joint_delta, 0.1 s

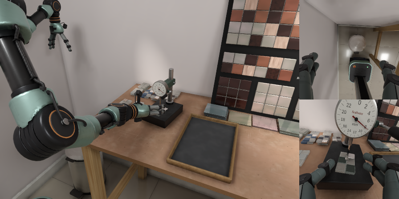R joints -29 39 103 127 23 -7, 481 -472 80, 92 -25 -31, -19 -96 22, 60, tips 0 -39 145, 12 38 146, -12 38 146. L joints 58 0 58 0 -116 90, 657 237 240, 0 0 -100, 0 -100 0, 126, tips 0 75 145, 12 -74 147, -12 -74 147. Torso joints 763. Camera -250 -782 544, 80 37 -47, 42 -91 0

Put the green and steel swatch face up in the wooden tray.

R503498504538503489501t500500500i500500500m500500500
